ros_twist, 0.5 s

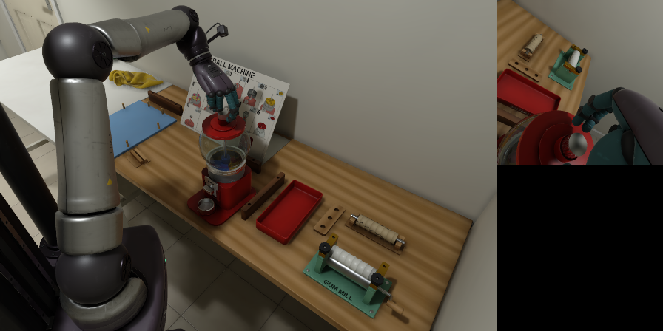R 333 412 322, 0 0 -100, 57 -82 0, 46, tips 15 17 124, 24 78 126, 7 78 126, -10 40 64, -21 38 58. Base. Camera 264 -356 823, 13 73 -67, 98 -18 0

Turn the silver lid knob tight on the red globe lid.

twist: {linear: {x: -0.023, y: -0.029, z: 0.073}, angular: {x: 0.00, y: 0.00, z: 0.27}}
gripper: {position: 0.060}
thumb: {thumb_x: 0.000, thumb_y: -0.004, thumb_z: 0.000}
index: {index_x: 0.000, index_y: 0.003, index_z: 0.000}
middle: {middle_x: 0.000, middle_y: 0.003, middle_z: 0.000}
ring: {ring_x: 0.000, ring_y: 0.000, ring_z: 0.005}
little: {little_x: -0.001, little_y: 0.001, little_z: 0.002}
cmd_vel: {linear: {x: 0.000, y: 0.000}, angular: {z: 0.000}}
